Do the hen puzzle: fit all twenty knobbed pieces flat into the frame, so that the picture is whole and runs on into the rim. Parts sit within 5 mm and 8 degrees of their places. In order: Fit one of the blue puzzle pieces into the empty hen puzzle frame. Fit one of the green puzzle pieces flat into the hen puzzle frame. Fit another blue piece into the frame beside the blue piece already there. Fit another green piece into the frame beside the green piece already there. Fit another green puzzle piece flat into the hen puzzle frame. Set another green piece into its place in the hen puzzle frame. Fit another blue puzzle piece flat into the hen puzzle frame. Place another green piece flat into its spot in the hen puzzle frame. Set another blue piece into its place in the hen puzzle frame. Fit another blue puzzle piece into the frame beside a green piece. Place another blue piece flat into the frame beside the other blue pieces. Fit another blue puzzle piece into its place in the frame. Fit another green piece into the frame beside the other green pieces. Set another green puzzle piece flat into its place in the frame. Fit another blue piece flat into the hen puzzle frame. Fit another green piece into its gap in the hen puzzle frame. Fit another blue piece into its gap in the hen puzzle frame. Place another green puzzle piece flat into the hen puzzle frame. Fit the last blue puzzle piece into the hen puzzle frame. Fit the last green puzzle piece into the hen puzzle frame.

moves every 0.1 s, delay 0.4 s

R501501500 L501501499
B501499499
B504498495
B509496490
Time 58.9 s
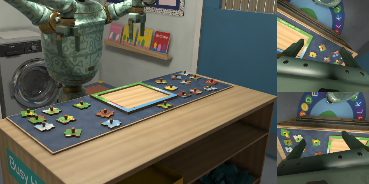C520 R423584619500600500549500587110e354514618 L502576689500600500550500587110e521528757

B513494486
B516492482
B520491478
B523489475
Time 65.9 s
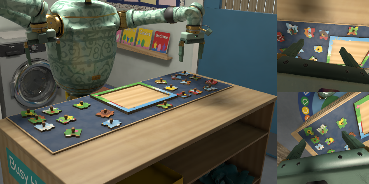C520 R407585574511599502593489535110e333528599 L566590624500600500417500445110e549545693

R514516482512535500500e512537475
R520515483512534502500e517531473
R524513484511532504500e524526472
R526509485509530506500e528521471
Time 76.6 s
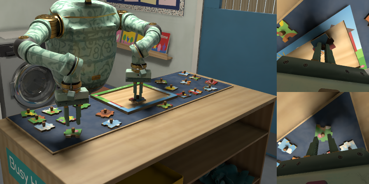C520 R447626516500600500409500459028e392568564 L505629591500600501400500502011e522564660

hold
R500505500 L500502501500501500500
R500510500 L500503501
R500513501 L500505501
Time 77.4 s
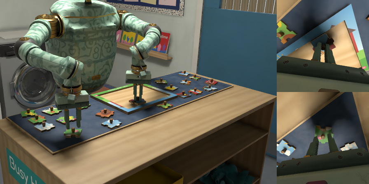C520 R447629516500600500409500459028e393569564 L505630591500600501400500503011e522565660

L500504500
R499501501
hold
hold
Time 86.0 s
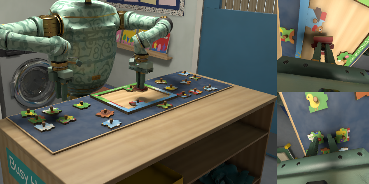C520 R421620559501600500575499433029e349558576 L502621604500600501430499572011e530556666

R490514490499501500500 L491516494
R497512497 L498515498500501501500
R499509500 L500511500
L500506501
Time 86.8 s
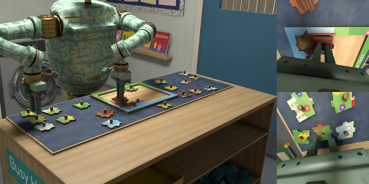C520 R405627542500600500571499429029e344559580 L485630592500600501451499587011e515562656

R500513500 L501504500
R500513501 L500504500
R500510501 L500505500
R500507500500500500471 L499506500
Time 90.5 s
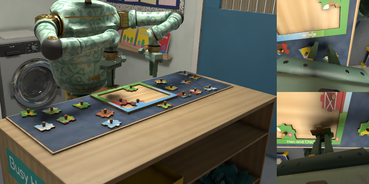C520 R474620617499600498444498417011e418568568 L526621658500600500461500592028e557552719

R507517506500504499500 L507514510500501499500
R501515502 L503512504
R500511500 L501508501
R499506500500500500500 L500505501
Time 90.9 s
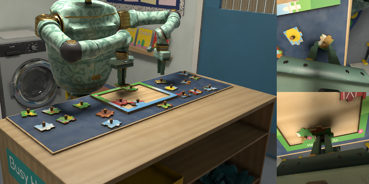C520 R485623629500600498427499432011e435573577 L536623676499600500463500593028e555553743

hold
hold
hold
R499502501 L499506500
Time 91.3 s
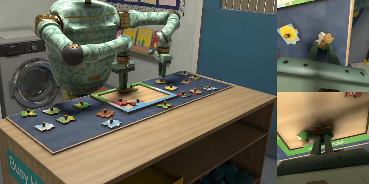C520 R486628630500600499426499433011e436577579 L538627677500600500464500593028e555555746

R499503501 L499511500
R499504500 L499514500
R499504500 L500513500
R500505501 L500510500
R500506502 L500507500500500500471
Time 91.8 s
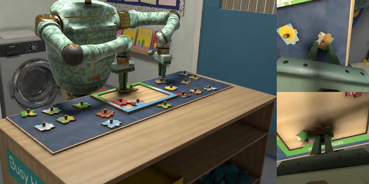C520 R486629630500600499425499433011e436577579 L537628677500600500464500593028e555555745

R500505501
R500504501
hold
hold
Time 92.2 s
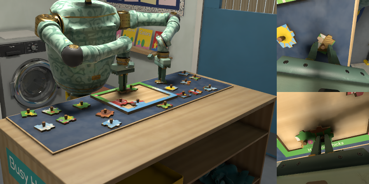C520 R486630630500600499426499433011e436578580 L538633677500600500464500593028e555558744

hold
hold
L499501500
hold
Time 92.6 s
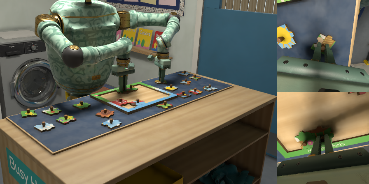C520 R486631631500600499426499433011e436579580 L537634677500600500464500593011e555558744

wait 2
R499501500500501500500 L500494500
R499501499500501500517 L500486500
L499479500
L497475499500499500500
R500500501 L495477497500497500500
R500498500 L492484495500495500500
R500494500 L489492492500494500500
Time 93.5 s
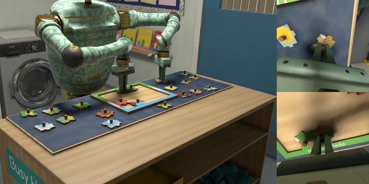C520 R486631631500600499425499434016e435579580 L538631677500600500464500593011e555557745

R499489500 L487498490500493500500
R497483499 L486501489500492500500
R494479495500501500500 L485501489500491500500
R486481488500504500500 L485501489500491501500
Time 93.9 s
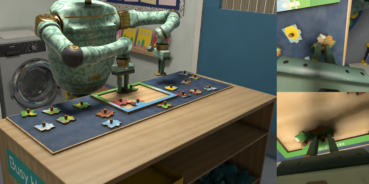C520 R486630630500600499425499434028e436578579 L535621675500600500459500591011e555553743

R476486480500507500500 L485501489500492501500
R466493472500509500500e459500480 L485501488500492500500
R458499465500511500500 L485501488500492500500
R453502461500512500500 L485501489500491500500
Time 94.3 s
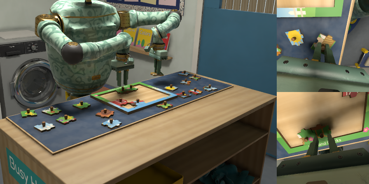C520 R484622629500600498424499435028e433573576 L529621670500600500448500585011e557553735

R452502460500513501500 L485501489500491500500
R452501461501513501500 L485501489500492500500
R452501460500512501500 L485501489499492500500
R452501460500512500500 L485501489499492500500
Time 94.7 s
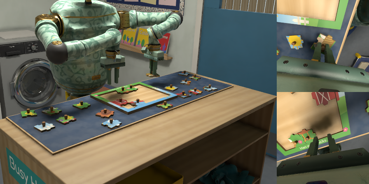C520 R469620615501600499415500447028e411573567 L523621665500600500438500578011e557554727

R452502460500513500500 L485501490500491500500
R452502460500513501500 L485501489500491500500
R452501460500513501500 L486501489500492500500
R453501461500512500500 L486501489500492500500
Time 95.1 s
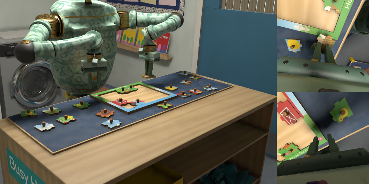C520 R449620597500600499407500463028e381570565 L517621660500600500428500569011e557556718

R455502463500511500500 L486502490500492500500
R462505468499510500500 L488507492500493500500
R471510476499508501500 L492512494500495500500
R482513486500505501500 L495516496500497500500
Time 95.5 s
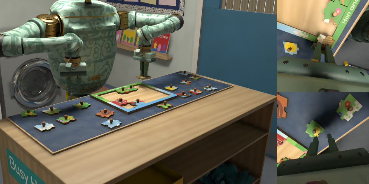C520 R430620579500600500402500482028e355564573 L511621655500600500420500560011e556557710

R491513493 L498517498
R496511497499501500500 L499514500499499500500
R499509500 L500510500
L500506501500500500500
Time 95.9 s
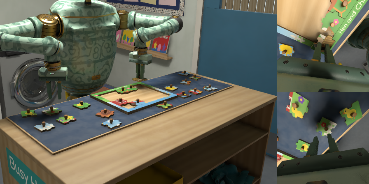C520 R415622566500600500400500495028e344560580 L507624651500600501414500552011e554560704

hold
hold
L500501500
R500502501
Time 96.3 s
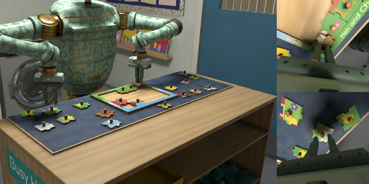C520 R414626565500600500400500497028e344560580 L506629651500600500414500551011e554563704

R500506500 L500502500
R500511500 L500503500
R500513501 L500504500
R500513501 L499505501
R500510500 L499506501
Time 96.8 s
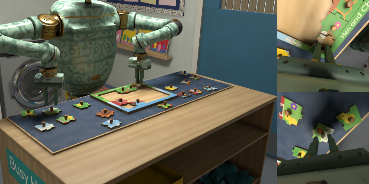C520 R414627565500600500400500497028e344561580 L506630651500600500414500551011e554563704

R500507500500500500472 L500506500
L500505500
L500504501
hold
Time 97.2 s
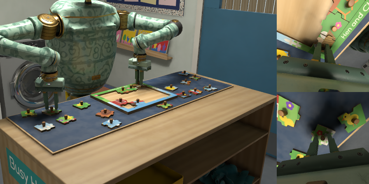C520 R414632565500600500400500497028e345562579 L506631651500600500414500551011e554564704

hold
hold
hold
hold
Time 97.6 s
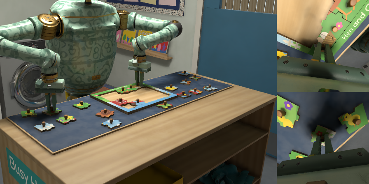C520 R414633565500600500400500497011e345562579 L506633651500600500414500551011e554565704

R500495500 L500501500500500500517
R500487500
R502479502500498500500 L499500500
R506475505500495500500 L499499501
R516477511500488500500 L500494501
R527484518500479500500 L500489501
R538492525500470500500 L502483502
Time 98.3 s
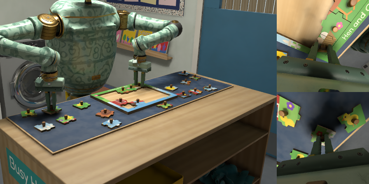C520 R414630565500600500400500497011e345561579 L507633651500600500414500551028e554565704

R546498531500464500500e545511474 L506479505500501500500
R551501535500461500500 L514481513500502500500
R552501535500459500500 L523486522500503500500
R552501536501458500500 L533492531500504500500
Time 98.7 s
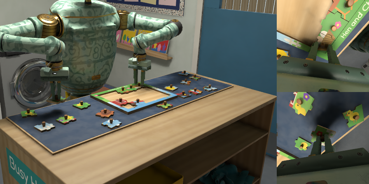C520 R423620571500600499404500473011e353564574 L506629651500600500414500551028e554562704

R552500536501459499500 L540498538500504500500
R553500536500459499500 L544501541500505500500
R553501536500459499500 L545501543501505500500
R552501535500459499500 L546501543501505500500
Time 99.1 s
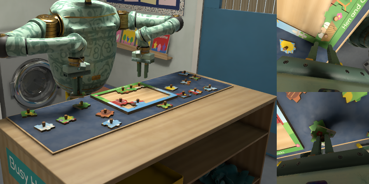C520 R441620584500600499430499428011e371567566 L512621656500600500415500553028e556558713

R552501535500459499500 L546501543501505500500
R552501535501459499500 L546501543501505499500
R552501535501459499500 L546501543500505499500
R552500535500459499500 L546502543500505499500
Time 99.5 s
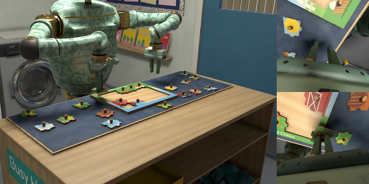C520 R466620603499600499493499400011e408567565 L532620676500600500420500560028e554556748

R552500535500459499500 L546501543501505499500
R551501534501460499500 L546501543501505500500
R549502532501461499500 L544502541501505500500
R542506527500467499500 L537506534501504499500
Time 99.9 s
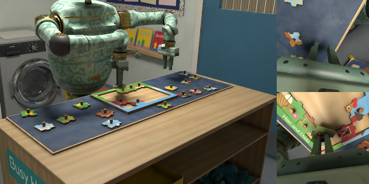C520 R485620616499600499546500411011e428564572 L549620693500600500424500565028e547557765

R533511521500475499500 L529509526501503499500
R520516512501485499500 L518512516500502499500
R510517505501493499500 L509513508500501499500
R503515501501497499500e501513503 L503512503
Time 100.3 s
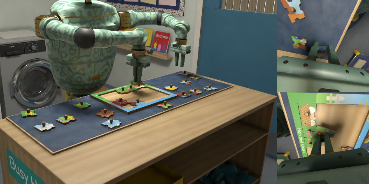C520 R506620632499600499589501454011e450559588 L567621712499600500429499571028e538559778

R500511500 L501509501
R500506500
hold
hold
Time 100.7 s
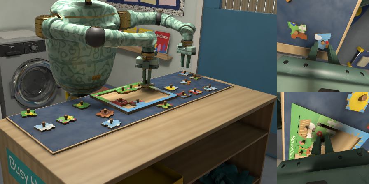C520 R516626639500600499598500479011e457563598 L576626720500600500432500573028e536559779

R499501500
L499502500
R499503499 L499506499
R499504499 L499511499
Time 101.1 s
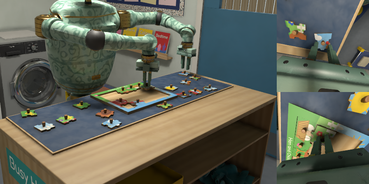C520 R516628639500600500598500479011e457564598 L576627721500600500432500573028e536559779

R499505500 L499513499
R499505500 L499513500
R499505501 L500511500
R499505502 L500507500500500500472
R499505501
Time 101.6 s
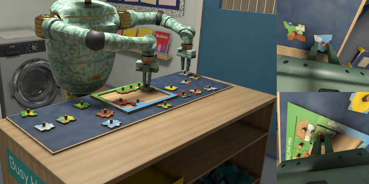C520 R516629639500600500598500479011e457564598 L576630720500600501432500573028e536559779

R500504501
R500503500
hold
hold
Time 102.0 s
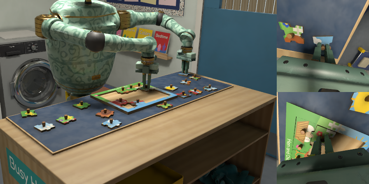C520 R516631639500600500598500479011e457566598 L576634720500600501432500573011e537559778

R499501500500500500517 L500495500
L499487500
R500500500 L498479498
R500498500 L496475495500498500500
R500494500 L492478487500496500500
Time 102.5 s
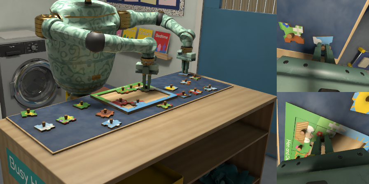C520 R516631639500600500598500479014e457566598 L576634720500600501432499573011e537559778

R499489500 L487484478500493500500
R497483499 L482492468500490500500
R493479496500501500500 L478498461500487501500
R482481489500504500500 L476501458500486501500
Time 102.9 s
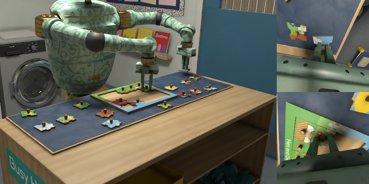C520 R516631639500600500598500479028e457565598 L575624719500600500430500572011e537559779

R471486483500505500500 L475501457500486500500
R458493475500507500500 L474501456500486500500e519496464
R449498469500509501500 L474501456499486500500
R444501466500510501500e449503462 L475500456499486500500
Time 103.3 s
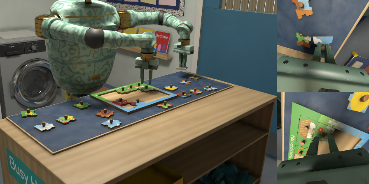C520 R513623638500600500598500478028e454560594 L567621704500600501420499559011e544558769

R442502466500510501500 L475501456500485500500
R441502465500510501500 L475501456500485500500
R441502465500510501500 L475501457499486500500
R441502465500510501500 L475501457499486500500
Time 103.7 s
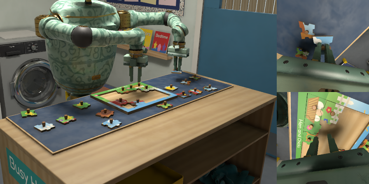C520 R495619626501600499594499467028e437559577 L557621684500600501409500541011e552557753

R441502465500510501500 L475500457499486500500
R441501464500510501500 L475501457500486500500
R441501465500510501500 L475501456500486500500
R441502465500511501500 L475501457499485500500
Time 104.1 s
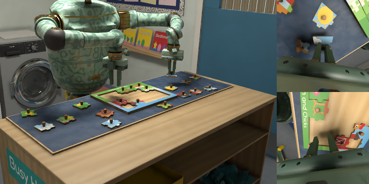C520 R474620612501600500589499455028e417559567 L549621667500600501403500523011e556557738

R441502465500511501500 L475500457499485499500
R441501465500510501500 L475500457499486499500
R441501465500510501500 L475501456499486500500
R441502465500510501500 L476501456499486500500
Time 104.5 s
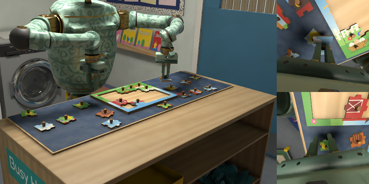C520 R447620594501600500580499440028e377557565 L537621645500600501400500499011e556560712

R441502465499510501500 L476501457499486500500
R441502465499510501500 L476501458499486499500
R444503467500510501500 L477502460499487499500
R452506472500508501500 L481506466499489500500
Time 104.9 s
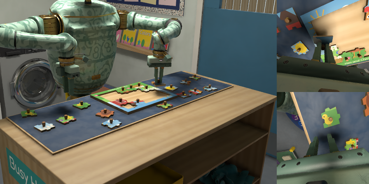C520 R426620580501600500571499430028e354558573 L529621628500600501402500480011e551561696

R463509478499506501500e486503517 L486511473499492500500
R477513487499504502500e493504509 L493515484499495500500
R488514493500502501500 L497517492500497500500
R495512498 L500514497
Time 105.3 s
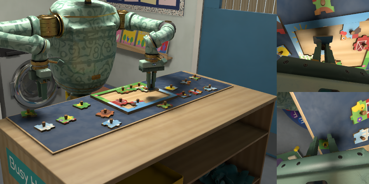C520 R400620563501600500559500419028e332558591 L518622607500600501409501458011e538563674

R499509500 L500510500
L501506501
hold
hold
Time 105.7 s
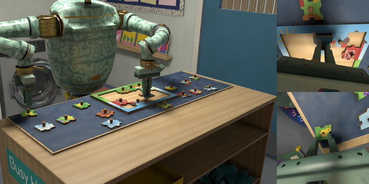C520 R392625557500600500555500417028e330559593 L515627601500600501412501452011e533566670

hold
R499506500 L499501501
R499511500 L500502501
R500514500 L500504501
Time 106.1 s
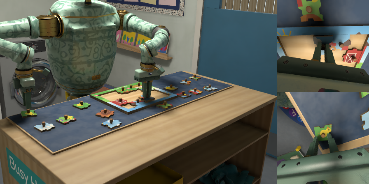C520 R392627557500600500555500417028e331559593 L515630601500600501412501452011e533568670

R500513501 L500505500
R500510501 L500506500
R500506500500500500472 L499506500
R500503500 L499505500
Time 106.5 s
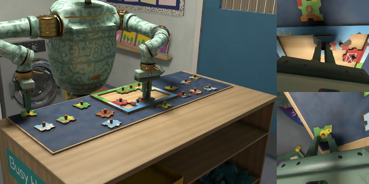C520 R392630557500600500555500416028e331559593 L515630601500600501412501452011e533568670

L499504500
hold
hold
hold
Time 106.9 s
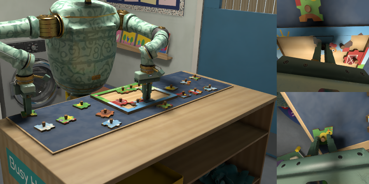C520 R392633557500600500555500417012e332559592 L515632601500600501412501452011e533569670

hold
R500495500 L500501500500500500517
R500487501
R502479502 L500500501
R506475504 L500498501
R515478510500498500500 L500494501
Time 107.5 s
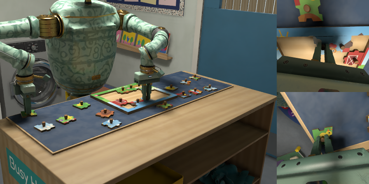C520 R392633557500600500555501417012e332559592 L515632601500600501412501452011e533570670

R525484517500497500500 L500490501
R536491524500496500500 L503484502
R543498529500495500500 L507479504500501500500
R547501532500494500500 L517481509
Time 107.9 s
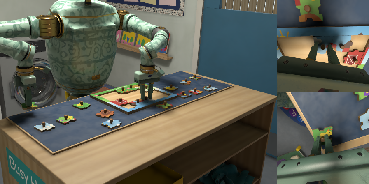C520 R395622559500600500556500417012e331559592 L515631601500600501412501452028e533569670

R549501533501494499500 L528487516
R550501533501494499500e542498466 L541494524500501500500
R550501533500494499500e550497467 L551498529500502500500
R550501534500494500500e556496468 L556500531500502500500
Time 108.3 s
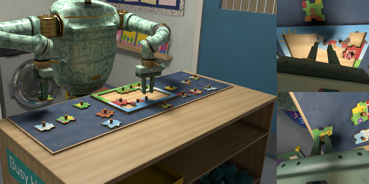C520 R411620571499600499562500421012e341558582 L518623603500600501412501453028e536564672

R549502534501495500500 L556501532
R549501533501495499500 L556501532500501500500
R549501533500494499500 L557500532500502500500
R548501533500494499500 L556501532500502500500
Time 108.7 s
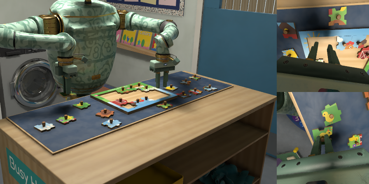C520 R432620586499600499569500427012e363557569 L538621615500600500411500455028e547561686

R546503532500495499500 L553502530
R539507527500495500500 L544505525500501499500
R531511520500496499500 L534508519
R519515512501498499500 L521512512
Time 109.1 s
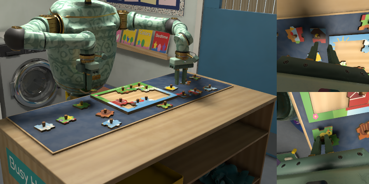C520 R452620601499600499574500433012e392558563 L562621630500600500410500457028e553560701

R509517506 L510513506
R503515502 L503512502500501500500
R500512501 L501509501
hold
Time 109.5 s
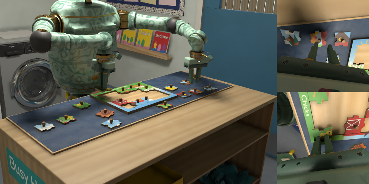C520 R465623610499600499578500437012e408560565 L577623638500600500409500458028e555560707

hold
R500501500 L499501500
hold
hold
